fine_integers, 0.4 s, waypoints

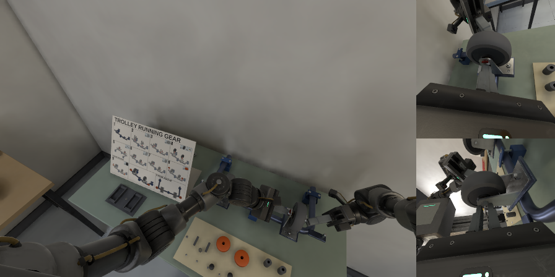R 423 -302 136, -30 95 -12, 19 -6 -98, 12. L 450 -215 136, 7 -82 -56, -83 26 -49, 0. Base. Camera 129 14 816, 68 10 -73, 15 -99 0
42303,-30207,13628,-16447,-3890,1044,1199,44983,-21497,13584,12154,-21629,11981,0,0,0,0

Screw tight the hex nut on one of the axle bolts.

42325,-30210,13531,-16257,-3702,1205,2699,44912,-21779,13606,12103,-21607,11997,0,10,-18,4
